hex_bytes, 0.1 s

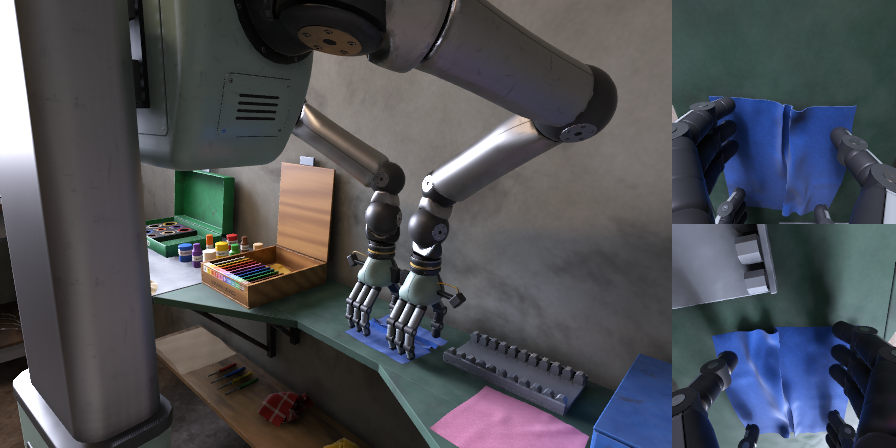R 180 431 791, 0 100 0, -77 0 -64, 89, tips 0 -54 145, 23 52 147, 0 53 147, -23 52 147. L 102 433 882, -1 100 -1, 78 2 63, 88, tips 0 54 145, 23 -53 147, 0 -52 147, -23 -52 147. Base. Camera 454, 1 24 97, 100 -2 0

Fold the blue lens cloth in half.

8018008198008008004A28008008008008008008008008008008008007FF80080D8008008004AF800800800800800800800800800800800800800800800
